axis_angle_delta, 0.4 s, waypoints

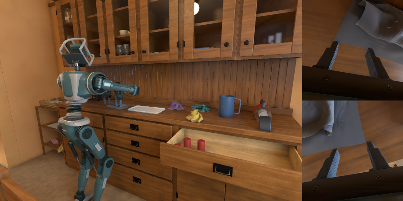R 400 -65 225, 0 0 -100, -10 -100 0, 56. L 425 140 223, 1 0 -100, 6 -100 0, 56. Base. Camera -770 -1289 599, 80 56 -20, 57 -82 -3

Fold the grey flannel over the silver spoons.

right position: 0.2 0.4 -2.7; rotation: 0.39 -0.22 -0.89 1.2
left position: -0.4 0.7 -2.4; rotation: 0.02 0.04 -1.00 0.8
base: 0.0 0.0 0.0
